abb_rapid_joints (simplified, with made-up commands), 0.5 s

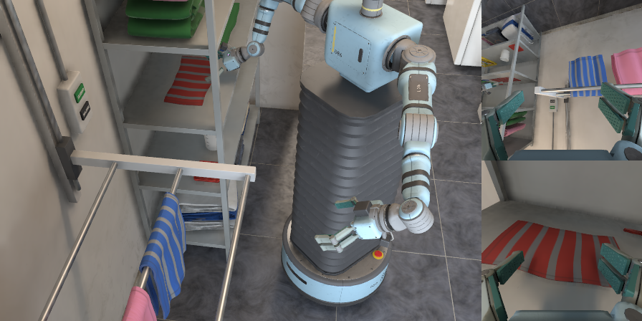R joints -64 76 99 -42 -52 -41, 249 -621 421, 67 -59 -45, -61 -78 13, 120. L joints 83 41 1 59 -99 -101, 531 391 627, 39 -73 -56, 89 47 0, 120. Torso joints 448. Camera 1155 926 1649, -40 -59 -70, -81 59 -3
T_ROB_R: MoveAbsJ [-63.9,75.6,99.4,-42.4,-52.1,-41.3], v10, fine, tool0;
T_ROB_R: g_MoveTo 120.0;
T_ROB_L: MoveAbsJ [83.3,40.8,1.4,59.2,-98.7,-100.6], v10, fine, tool0;
T_ROB_L: g_MoveTo 120.0;
Set_torso [448.2];

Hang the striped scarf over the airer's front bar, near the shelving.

T_ROB_R: MoveAbsJ [-62.5,72.4,91.6,-48.8,-51.6,-35.4], v100, fine, tool0;
T_ROB_L: MoveAbsJ [82.8,40.8,2.3,59.6,-98.9,-100.1], v10, fine, tool0;
